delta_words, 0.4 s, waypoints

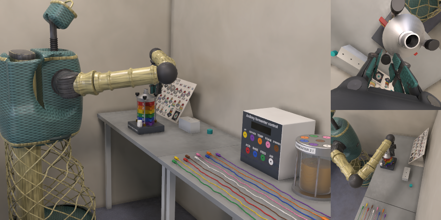R -52 528 2742, 0 100 1, -77 0 64, 30. Base. Camera 780, 0 23 97, 100 -2 0

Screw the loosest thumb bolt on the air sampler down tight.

R tipaway 0 close 15 B500500500
